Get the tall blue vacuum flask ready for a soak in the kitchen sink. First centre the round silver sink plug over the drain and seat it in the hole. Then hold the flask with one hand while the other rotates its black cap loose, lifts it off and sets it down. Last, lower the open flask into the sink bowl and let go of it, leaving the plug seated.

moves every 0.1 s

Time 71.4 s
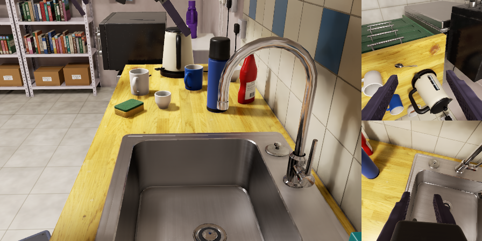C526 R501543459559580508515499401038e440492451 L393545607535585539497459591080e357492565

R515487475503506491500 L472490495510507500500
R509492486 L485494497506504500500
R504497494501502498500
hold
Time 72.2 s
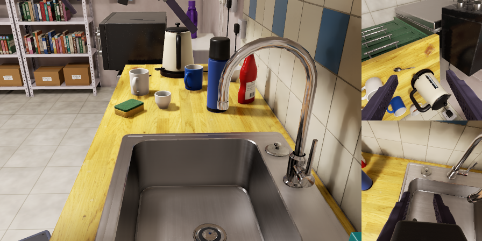C526 R504540454564577507511500401038e439492445 L388543606537582544502453588080e348492560

R500500500 L500501500
R500503500e499505501 L500504500e500505499
R500508500e500509501 L500508500e500509499
R500513500e500514501 L500513500e500514499
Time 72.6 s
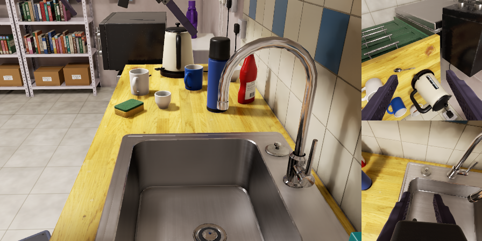C526 R504542454564577507511500401038e439494445 L388546606537582544502452588080e348494560

R500517501e500518500 L500517500e500518499
R500521500e500521501 L500522500e500521500
R500525500e501524501 L499526500e501524501
R499529500e503525501 L499529500e502525502
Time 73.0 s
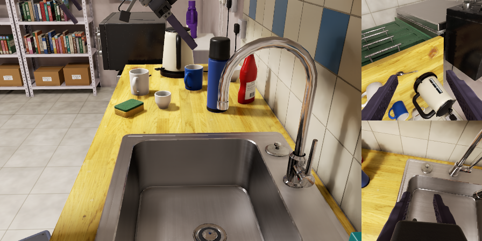C526 R504551454564577507511500401038e439502445 L388554606537582543502453588080e348502560

R499530500e503525501 L500530500e502525502
R500529500e502525501 L500529500e502525502
R500528500500500498500e502525500 L500529500e501525501
R500527500e500525500 L500528500e500525500
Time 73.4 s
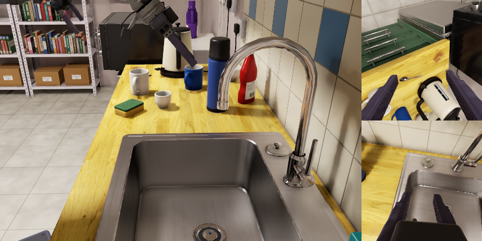C526 R504562454562578507511500401038e440512445 L388565606536583542502454589080e349512561

R500528500e501524500 L500528500e501524501
R500528500e501524500 L500528500e501524500
R500528500e501524500 L500528500e501524500
R499528500e500524500 L500528500e501524500
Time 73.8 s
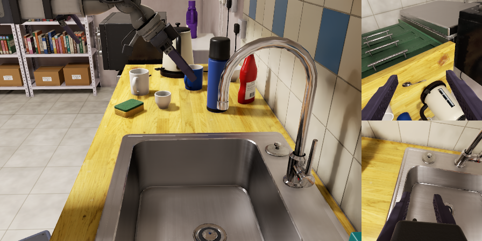C526 R504572454562578507511500401038e440522445 L388575606536583542502454589080e349522561

R500528500e501525500 L499529500e501525500
R500528500e501525500 L499529500e501525500
R500528500e501524500 L500528500e501524500
R499528500e500524500 L500528500e501524500
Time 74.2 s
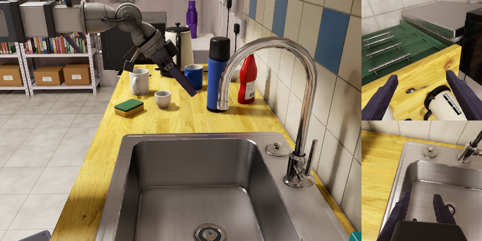C526 R504582454562578507511500401038e440532445 L388585606536583542502454589080e349532561

R499528500e500524500 L500528500e501524500
R500527500e500524500 L500528500e500524500
R500527500e500524500 L500527500e500524500
R500527500e501524500 L500528500e500524500
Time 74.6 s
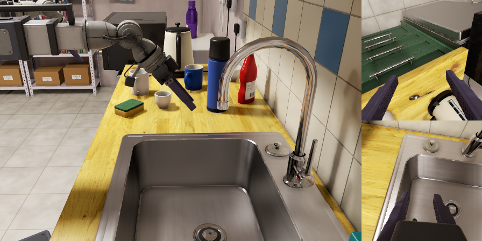C526 R504592454563578507511500401038e440542445 L388595606536583542502454589080e349542561

R500527500e500525500 L499527500e500525500
R500528500e501525500 L499529500e501525501
R500527500e501524500 L500528500e500524500
R500527500e500525500 L500528500e501525500
